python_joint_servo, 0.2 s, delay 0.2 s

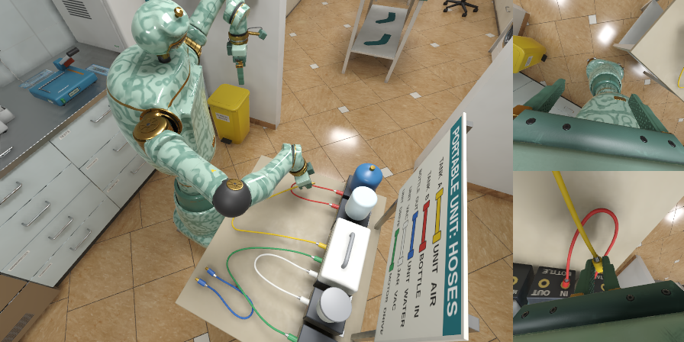R joints 101 46 -115 105 83 -63 77, 540 -216 80, 39 8 -92, -17 99 2, 15. L joints 145 40 -103 131 161 -100 114, 290 138 337, 0 0 -100, 0 -100 0, 110. Torso joints 345. Base. Camera 380 -740 898, -4 58 -81, 100 1 -4
right.servo_j([1.758, 0.800, -2.004, 1.837, 1.441, -1.099, 1.351])
right.gripper.move(0.015)
left.servo_j([2.527, 0.703, -1.789, 2.283, 2.812, -1.740, 1.998])
left.gripper.move(0.110)
torso.move(0.345)
base.move(0.000, 0.000, 0.000)

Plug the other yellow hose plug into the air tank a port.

right.servo_j([1.719, 0.463, -1.988, 1.462, 1.568, -1.286, 1.840])
right.gripper.move(0.000)
left.servo_j([2.526, 0.703, -1.789, 2.283, 2.812, -1.739, 1.997])
